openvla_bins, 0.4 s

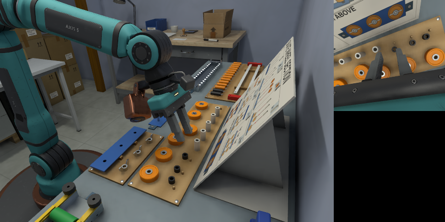R 44 57 551, 37 89 27, -57 44 -69, 29. Camera 397, -6 -87 -49

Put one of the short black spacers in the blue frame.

127 133 128 128 128 128 67
